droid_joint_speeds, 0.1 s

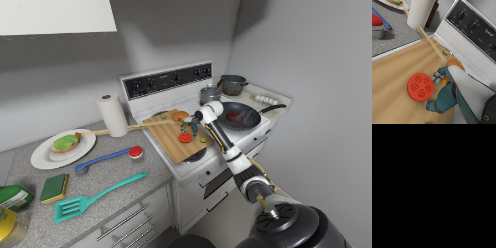R joints 26 37 99 48 -84 -4, 536 -377 37, 0 9 -100, 97 23 2, 55, tips 15 12 124, 24 82 126, 6 82 126, -10 40 66, -22 39 60. Torso joints 354. Base. Head -33 37. Camera 80 -53 552, 65 -43 -63, -54 -84 2

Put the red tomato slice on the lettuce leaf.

[-0.01, 0.01, -0.01, 0.17, -0.01, -0.22, 0.42, 0.000, 0.000, 0.000, 0.000, 0.000, 0.000, 0.000, 0.000, 0.000, 0.000, 0.000, 0.000, 0.000, 0.000, 0.000, 0.000, 0.000, 0.000, 0.00, 0.00, 0.00]
